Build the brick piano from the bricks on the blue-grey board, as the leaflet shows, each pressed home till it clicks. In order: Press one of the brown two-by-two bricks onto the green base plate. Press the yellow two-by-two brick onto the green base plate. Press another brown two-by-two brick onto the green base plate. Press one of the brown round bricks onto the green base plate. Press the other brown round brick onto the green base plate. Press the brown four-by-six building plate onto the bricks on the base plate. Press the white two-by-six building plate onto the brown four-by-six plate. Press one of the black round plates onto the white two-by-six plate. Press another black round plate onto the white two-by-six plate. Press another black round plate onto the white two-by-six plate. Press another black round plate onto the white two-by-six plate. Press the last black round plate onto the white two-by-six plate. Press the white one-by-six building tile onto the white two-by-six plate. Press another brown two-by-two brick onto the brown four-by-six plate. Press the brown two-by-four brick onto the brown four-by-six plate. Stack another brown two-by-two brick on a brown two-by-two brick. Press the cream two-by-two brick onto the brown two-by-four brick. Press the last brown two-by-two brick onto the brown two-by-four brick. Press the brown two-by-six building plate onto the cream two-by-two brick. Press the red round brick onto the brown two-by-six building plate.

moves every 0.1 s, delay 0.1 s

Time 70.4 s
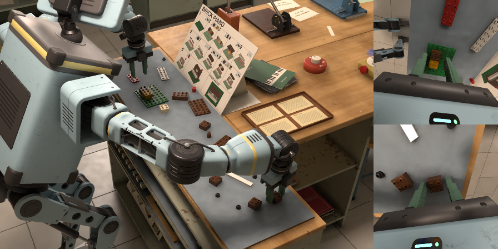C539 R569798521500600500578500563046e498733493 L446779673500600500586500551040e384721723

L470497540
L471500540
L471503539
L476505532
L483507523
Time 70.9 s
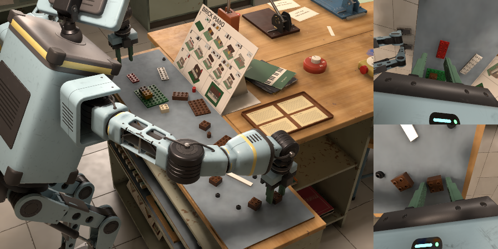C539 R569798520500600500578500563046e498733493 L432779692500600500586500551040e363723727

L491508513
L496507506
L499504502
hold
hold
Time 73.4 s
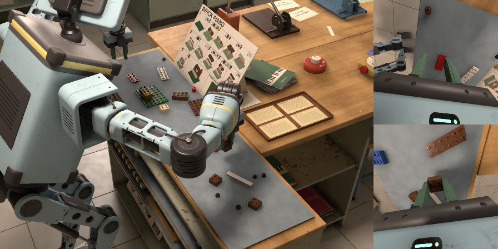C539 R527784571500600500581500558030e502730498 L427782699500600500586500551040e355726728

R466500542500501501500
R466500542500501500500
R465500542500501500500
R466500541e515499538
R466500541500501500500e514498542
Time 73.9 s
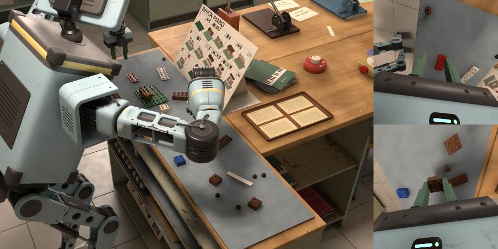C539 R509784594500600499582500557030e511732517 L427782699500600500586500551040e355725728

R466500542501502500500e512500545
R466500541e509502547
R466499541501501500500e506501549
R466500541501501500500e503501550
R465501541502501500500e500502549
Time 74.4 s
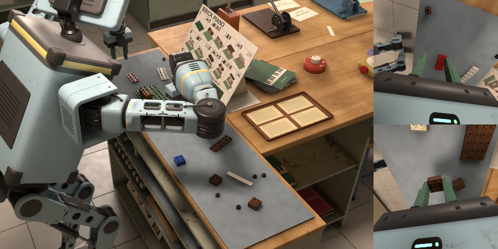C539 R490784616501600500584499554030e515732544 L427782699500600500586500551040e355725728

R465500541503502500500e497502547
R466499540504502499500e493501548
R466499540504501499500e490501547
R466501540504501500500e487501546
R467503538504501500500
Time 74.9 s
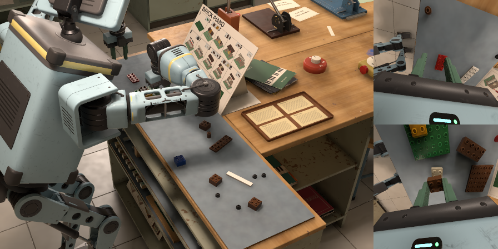C539 R471784639502600506586496552030e511733570 L427782699500600500586500551040e355725728

R472507532503501499500
R479509524503501499500 L500500500
R489509513503500499500
R496508505503500500500
hold
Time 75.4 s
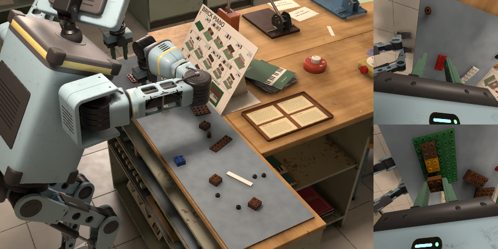C539 R461788650503599511586492550030e506736582 L427782699500600500586500551040e355726728

hold
R500500500
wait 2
R500501500
R499503500
R499504500
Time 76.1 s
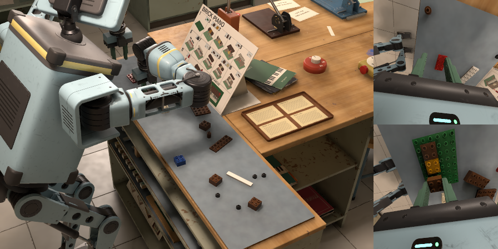C539 R461789650503599512586492550030e506736582 L427782699500600500586500551040e355726728

R500504500
R500505500
R500505500
R500504500
R500504500
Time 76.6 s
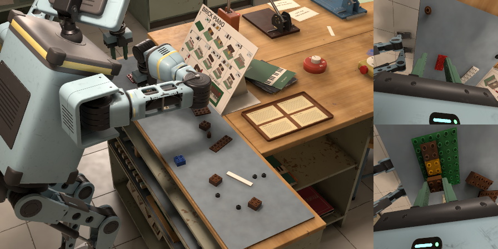C539 R461792650503599512586492550030e506738582 L427782699500600500586500551040e355726728

R500505500
R500505500
R500505500
R500505500
R500503501
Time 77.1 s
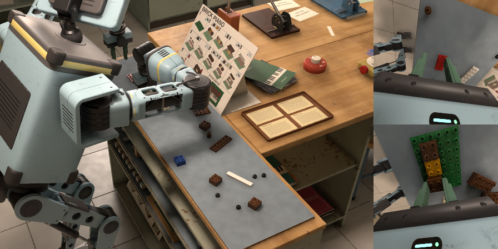C539 R461794650503599512586492550030e506739582 L427782699500600500586500551040e355726728

R500502502
R501502502
R501502502499500500500
R501502501494500501500
R500503501489500502500
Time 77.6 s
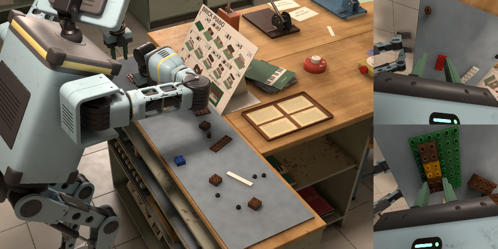C539 R461795651502600508586494550030e505740583 L427782699500600500586500551040e355726728

R500504501491501502500
R500506500
R500508499
R500510499
R500510499
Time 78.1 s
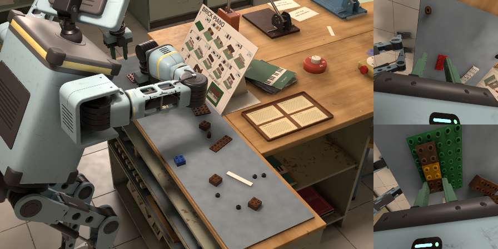C539 R461796651500600500587500550030e503740586 L427782699500600500586500551040e355726728

R500512499
R501500500
R500500500
hold
hold
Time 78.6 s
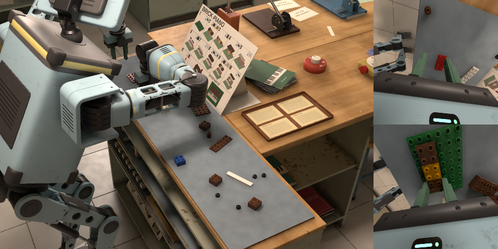C539 R461796651500600500587500550030e503740586 L427782699500600500586500551040e355726728

hold
hold
R500500500500500500510
hold
hold
hold
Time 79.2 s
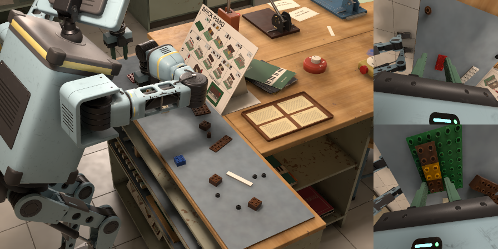C539 R461796651500600500587500550040e503740586 L427782699500600500586500551040e355726728

hold
R500495500
R500487499
R506481494500497500500
R515479486500494500500
R525483477500492501500
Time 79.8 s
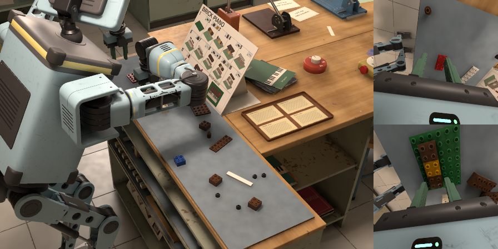C539 R463790649500600500585500553040e505736583 L427782699500600500586500551040e355726728

R532491470500489501500
R536497466500488500500e517494457
R537499465499487500500
R536499465499487500500
R536500466500487500500
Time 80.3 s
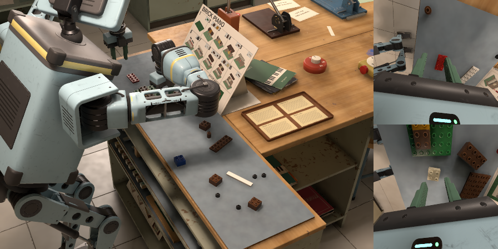C539 R479786634500600500573500568040e513734564 L427782699500600500586500551040e355726728

R537501466500487500500
R537500465500488500500
R536500465499488500500
R536501466499487500500e498495459
R537502466500487500500
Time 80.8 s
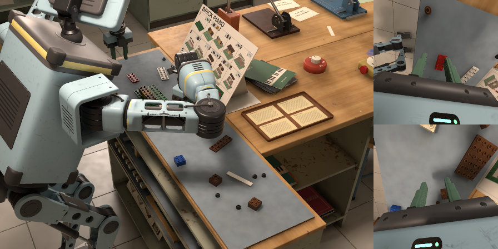C539 R499786615499600500555500583040e515734539 L427782699500600500586500551040e355726728

R536503466500487499500
R531507470499489499500
R524510477500492500500
R514511487500495500500
R506509494
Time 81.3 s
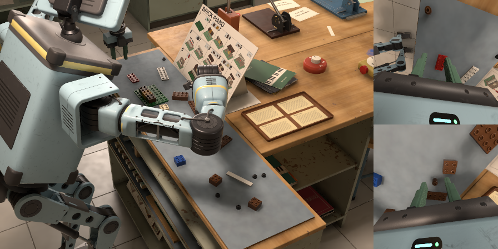C539 R517790597500600500535500594040e512735520 L427782699500600500586500551040e355726728

R501505498
R500502500
hold
hold
R500504500500500500490 L498501502500502500490
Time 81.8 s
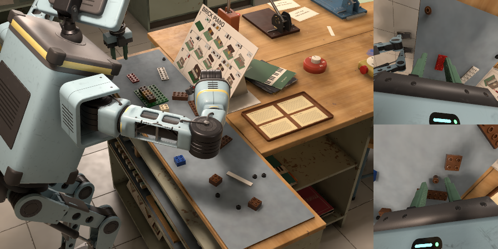C539 R518792597500600500534500594040e512735520 L427782699500600500586500551040e355726728

R500509500 L495501505500505500500
R500512500 L491502508500509500500
R500511500 L488503510500511500500
R500508500 L485504513500513500500
R500505500 L484504514500515500500
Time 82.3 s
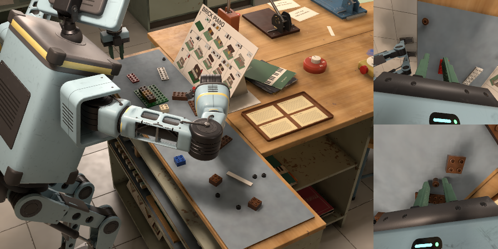C539 R518797597500600500534500594030e512737520 L422783703500600500593500538030e350726728

L484505515500516500500
R500501500 L484506515500516500500
L484506514500515500500
L484507514500515500500
L487509512500512500500
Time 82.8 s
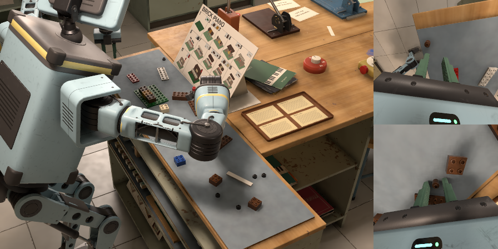C539 R518798597500600500534500594030e512738520 L413786711500600500600500509030e339728726

L490509510500509500500
L494508506501506500500
L498507502
L500504500
hold
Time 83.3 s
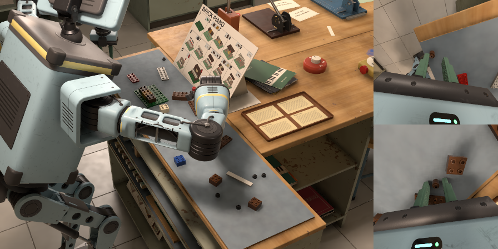C539 R518798597500600500534500594030e512738520 L410791714500600500600500496030e333730725

hold
R500500500500500500470
hold
hold
hold
hold
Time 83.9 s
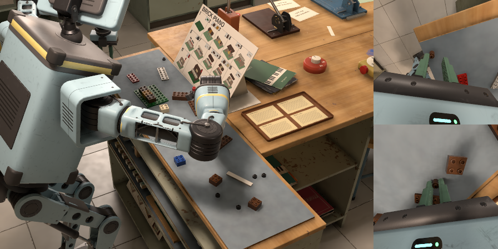C539 R518798597500600500534500594014e512738520 L410791714500600500600500496030e333730725

hold
R500496500 L500500500500501500500
R499489501 L499500499500504501500
R495481506500497500500e502491504 L497500498500507501500
R488477515500493500500e505488515 L496500498499509500500
R480478524499489500500 L495503498499510500500e495497499
R474483532499486500500 L495507498500511500500
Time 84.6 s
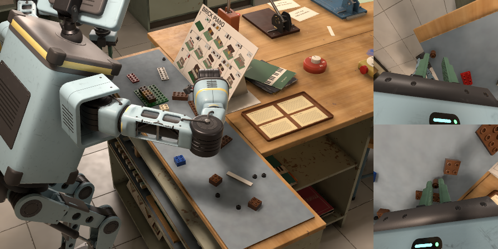C539 R515789601500600500528500596014e513733526 L408791714500600500599500485030e332730724

R471489536500485500500 L497512498500509500500
R469494537500484500500 L498518499500504500500
R469496538500484501500 L500517500
R470497538500484501500 L500511501
R470499537500484502500e497499543 L500505500
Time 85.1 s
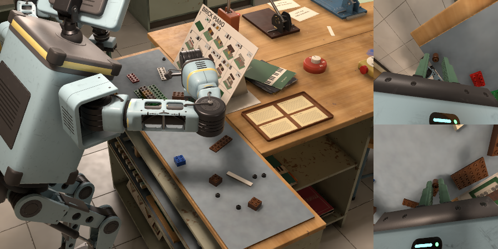C539 R499784621500600499499501600014e515733549 L407798713500600500597500475030e332731724

R470500537500484502500e494498545
R470501538499484503500e491502546
R471503537499484503500e489503544
R471506537500484503500e486503543
R471509537500484503500
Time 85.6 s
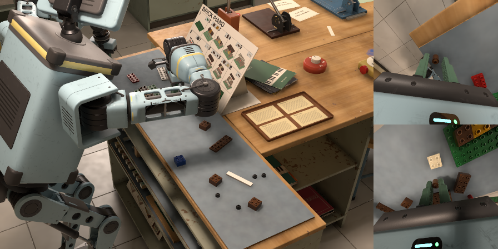C539 R484785639496600497471502596014e512733568 L407799713500600500597500475030e332731724

R475513532500486503500
R482517524500490503500
R490516514500494503500
R496512506499498503500
R499507501
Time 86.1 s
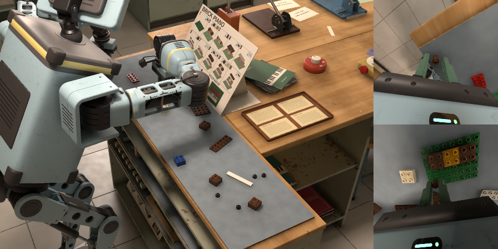C539 R472793655490599494450500587014e504739586 L407799713500600500597500475030e332731724

hold
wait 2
R500500500
R500501500
R499502500
R498503499
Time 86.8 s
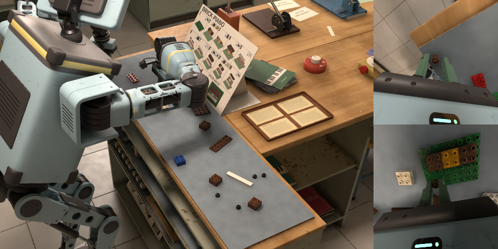C539 R472794655489599494450500587014e504739585 L407799713500600500597500475030e332731724

R498503499
R498503499
R499502499502500497500
R499501499505499491500
R500502499506500490500
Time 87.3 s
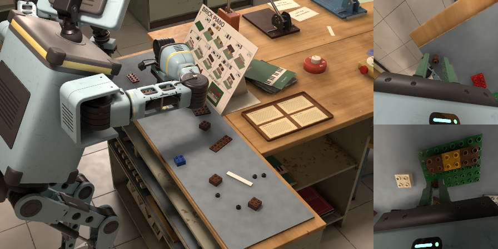C539 R471795654493600496450500587014e504739585 L407799713500600500597500475030e332731724

R500504500503500495500
R500507500
R500508500
R500509500
R500511500
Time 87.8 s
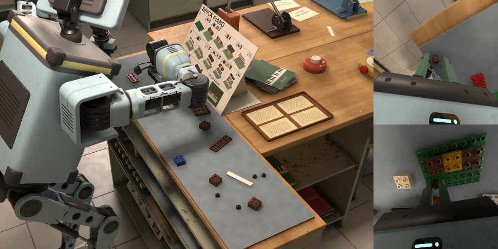C539 R471796654500600500450500587014e504739585 L407799713500600500597500475030e332731724

R500500500
hold
hold
hold
hold
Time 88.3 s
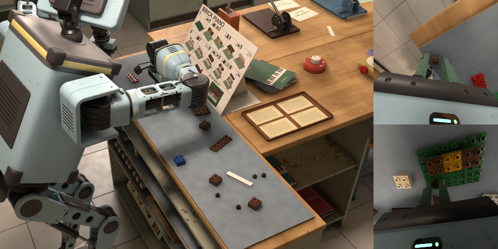C539 R471796654500600500450500587014e504739585 L407799713500600500597500475030e332731724

hold
R500500500500500500540 L500500500500500500470
R500500500500500500540
R500500500500500500540
R500500500500500500537
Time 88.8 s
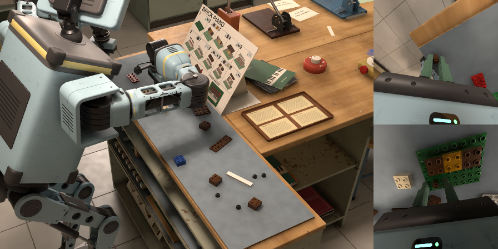C539 R471796654500600500450500587041e504739585 L407799713500600500597500475014e332731724

hold
hold
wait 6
R500497500
R500490500
R501481499500502500500
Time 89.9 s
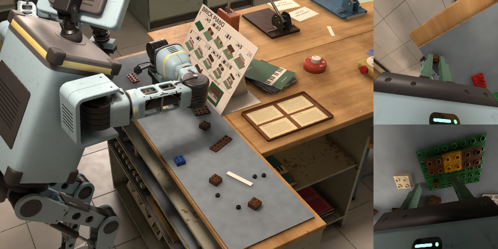C539 R471796654500600500450500587071e504739585 L407799713500600500597500475014e332731724

R503474496500507500500
R506472493500512500500
R508478490500515501500
R509485488500518501500
R508489488500519500500
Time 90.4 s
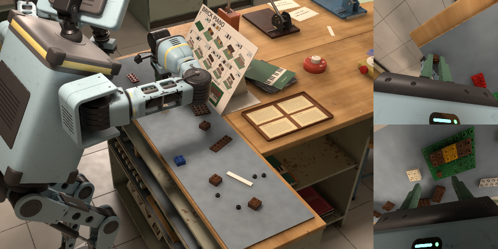C539 R474783650500600500468500595071e507733580 L407799713500600500597500475014e332731724

R508492488499519500500e505492490
R509494488499518500500
R509495488500518500500 L500497500
R509496488500519500500 L502490499
R509497488500519500500 L506484495500503500500
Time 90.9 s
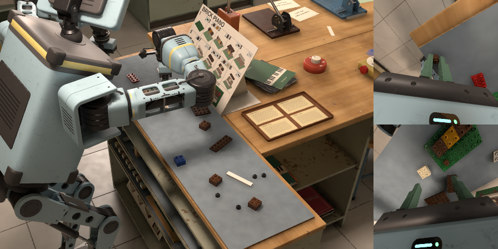C539 R478779644500600500503500600071e510731573 L407798713500600500597500475014e332731724

R509497488500518500500 L516480487500507500500
R509498488500518500500 L526480480500511500500
R509498489500519500500 L534485474500514500500
R509499489500519500500 L538490471500516500500e549493506
R509499488500518500500 L539494470499517500500e552493503
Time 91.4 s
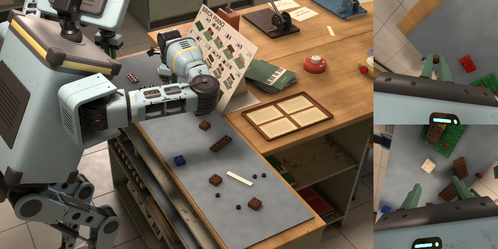C539 R483777637500600500538500592071e512731566 L420788703500600500591500458014e350728728

R509500487500518500500e503498487 L540496470498517500500
R508500488500519500500e503497487 L540498470497517500500
R508499489500519500500 L540499470497517500500
R509501488500518501500 L539502470497517500500
R509500488500518500500 L539503470497516500500
